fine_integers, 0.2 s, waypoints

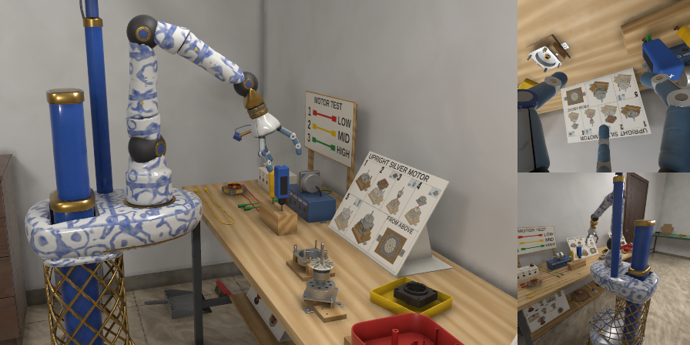R 444 -116 282, 39 -12 -91, 75 62 24, 110, tips 0 -63 147, 55 32 147, -54 32 147. Base. Camera -202 -1609 656, 35 90 -25, 93 -36 0
44417,-11551,28219,12157,24424,941,11014,0,-6289,14698,5454,3201,14701,-5446,3184,14688,0,0,0

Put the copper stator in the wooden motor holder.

45289,-6502,28400,10799,25093,1432,11058,0,-6301,14696,5474,3221,14698,-5472,3206,14685,0,18,-1
